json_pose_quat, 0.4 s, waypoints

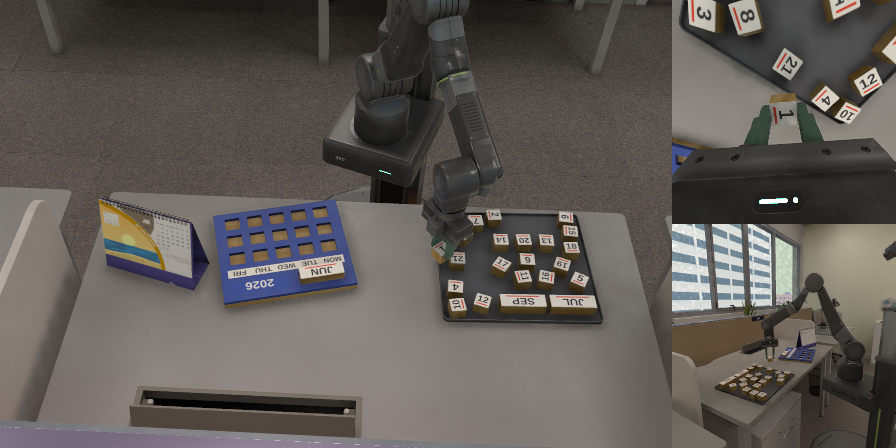R 468 298 95, -3 0 -100, 51 86 -2, 32. Base. Camera 1607 509 1448, -61 -25 -75, -39 92 1
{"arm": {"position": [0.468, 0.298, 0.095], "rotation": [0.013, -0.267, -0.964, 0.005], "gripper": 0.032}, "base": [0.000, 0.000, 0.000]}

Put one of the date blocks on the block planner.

{"arm": {"position": [0.489, 0.157, 0.096], "rotation": [0.036, -0.391, -0.920, 0.012], "gripper": 0.000}}
